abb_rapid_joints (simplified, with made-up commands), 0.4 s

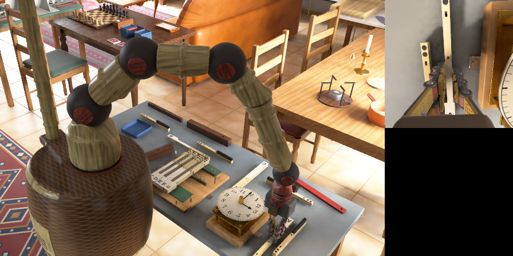R joints 44 46 35 75 0 25 128, 467 -417 30, 0 0 -100, -15 99 0, 11. Torso joints 342. Base. Camera -385 -969 1095, 54 64 -54, 77 -64 2
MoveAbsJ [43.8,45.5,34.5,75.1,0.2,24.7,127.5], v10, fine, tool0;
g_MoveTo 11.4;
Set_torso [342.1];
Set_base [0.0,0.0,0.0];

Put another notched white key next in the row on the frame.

MoveAbsJ [43.6,37.5,33.8,80.1,0.1,28.3,127.8], v200, fine, tool0;
g_MoveTo 0.0;
Set_base [0.1,0.0,0.0];
